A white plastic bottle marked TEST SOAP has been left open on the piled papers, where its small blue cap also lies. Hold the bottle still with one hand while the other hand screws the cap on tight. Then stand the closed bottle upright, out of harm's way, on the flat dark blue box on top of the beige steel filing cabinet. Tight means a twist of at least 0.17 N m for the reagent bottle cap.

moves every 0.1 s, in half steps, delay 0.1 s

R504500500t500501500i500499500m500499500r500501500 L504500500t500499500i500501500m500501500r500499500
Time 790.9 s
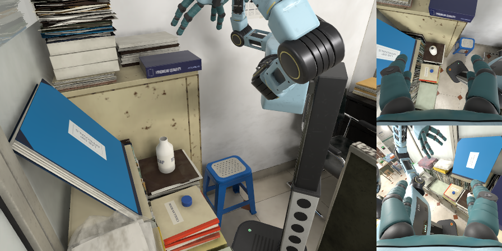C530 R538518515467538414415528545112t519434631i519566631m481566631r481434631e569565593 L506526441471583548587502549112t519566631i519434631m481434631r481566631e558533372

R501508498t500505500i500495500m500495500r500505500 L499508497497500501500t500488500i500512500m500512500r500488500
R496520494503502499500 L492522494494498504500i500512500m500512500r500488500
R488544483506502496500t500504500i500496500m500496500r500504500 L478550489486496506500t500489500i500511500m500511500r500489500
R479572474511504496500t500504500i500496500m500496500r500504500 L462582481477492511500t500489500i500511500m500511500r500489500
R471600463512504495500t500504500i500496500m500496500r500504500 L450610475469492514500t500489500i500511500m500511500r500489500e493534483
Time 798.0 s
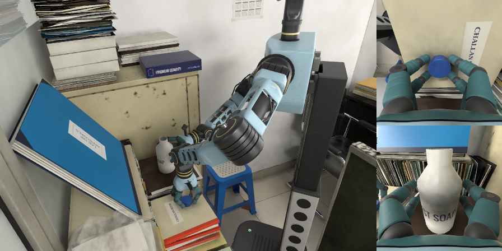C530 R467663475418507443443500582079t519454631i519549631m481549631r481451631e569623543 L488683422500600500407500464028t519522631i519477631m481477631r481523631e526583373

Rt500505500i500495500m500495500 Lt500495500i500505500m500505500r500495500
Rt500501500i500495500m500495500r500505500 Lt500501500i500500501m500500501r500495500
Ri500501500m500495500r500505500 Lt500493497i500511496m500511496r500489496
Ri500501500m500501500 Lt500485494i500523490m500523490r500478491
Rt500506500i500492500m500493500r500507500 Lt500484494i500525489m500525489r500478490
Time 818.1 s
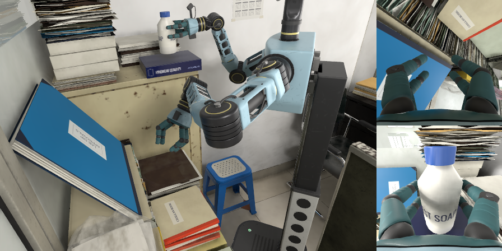C530 R476545536404507474474500597068t519460630i519544631m481543631r481459631e562607568 L475623430452577459582524449042t518529631i519471631m481471631r481529631e516574378

R506512501
R506514501
R504514500
R504514500
R504512502
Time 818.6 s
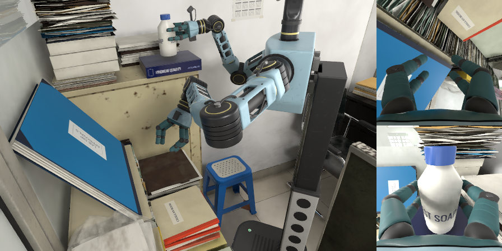C530 R476548536404507474474500597068t519460630i519544631m481543631r481459631e564610568 L475623430452577459582524449042t518529631i519471631m481471631r481529631e516574378

R505512503
R505512503
R506512501
R504514500
R504514500
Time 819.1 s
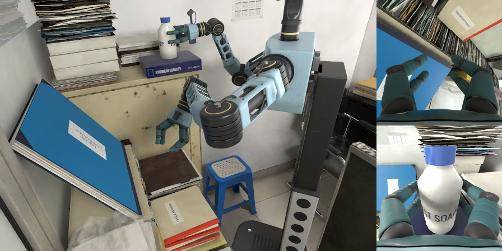C530 R476551536404507474474500597068t519460630i519544631m481543631r481459631e566612568 L475623430452577459582524449042t518529631i519471631m481471631r481529631e516574378

R504514500
R504496502
R504494502
hold
hold
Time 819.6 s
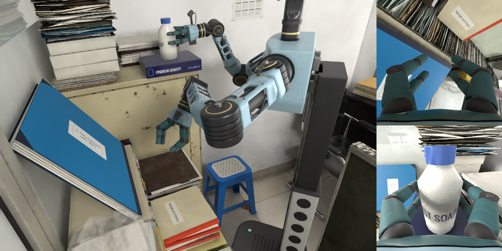C530 R476551536404507474474500597068t519460630i519544631m481543631r481459631e566612568 L475623430452577459582524449042t518529631i519471631m481471631r481529631e516574378

hold
hold
Rt500514499i500477498m500477497r500522497
Rt501500500i500499500m500499500r500499500
Rt500498500i500502500m500502500r500498500
Rt500496500i500504500m500504500r500496500
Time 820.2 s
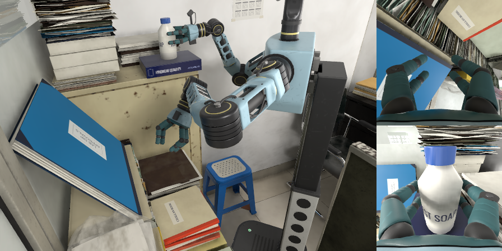C530 R476551536404507474474500597070t519459631i519545631m481544631r481458631e566611568 L475623430452577459582524449042t518529631i519471631m481471631r481529631e516574378

Rt500489500i500510500m500510500r500490500
Rt500486500i500512500m500512500r500488500
Rt500491500i500506500m500506500r500491500
Rt500497500i500501500r500496500
Ri500498500
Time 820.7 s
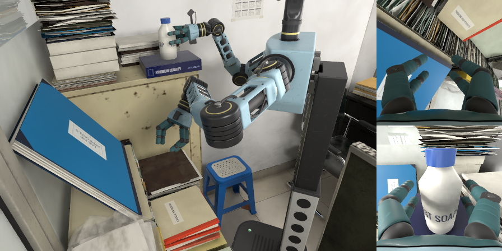C530 R476551536404507474474500597094t519445631i519556631m481555631r481447631e566611568 L475623430452577459582524449042t518529631i519471631m481471631r481529631e516574378

hold
R510500503
R518498504
R534496508
R551494514501500498500
R569488518502500492500
